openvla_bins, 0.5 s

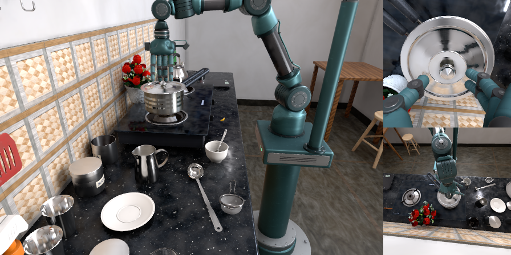R -118 -218 1052, -1 90 43, 5 43 -90, 58, tips 0 -39 144, 35 102 129, 12 37 147, -12 37 147, -35 102 129. Camera 545, 0 -90 -44

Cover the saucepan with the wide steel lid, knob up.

155 77 107 128 128 128 121 128 128 128 128 128 128 128 128 128 128 128 128 128 128 128
